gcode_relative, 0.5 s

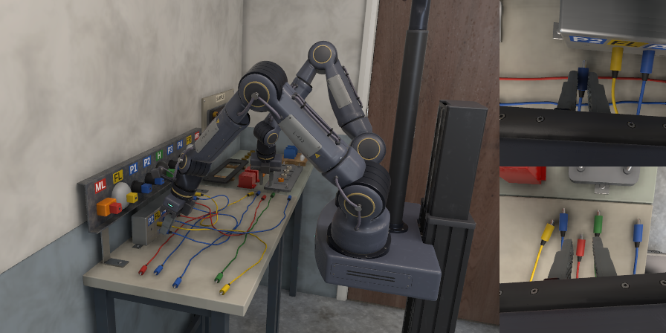R 408 -299 71, 6 -41 -91, -99 -15 0, 24. L 594 164 52, 41 0 -91, 0 -100 0, 12. Base. Camera 81 1189 571, 24 -93 -28, -96 -26 3

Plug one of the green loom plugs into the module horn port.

T1 G91 G1 X-17.3 Y-16.9 Z-10.5 A0.2 B-0.2 C-7.3 S24.3
T2 G91 G1 X0.0 Y0.0 Z0.0 A0.0 B0.0 C0.0 S0.0
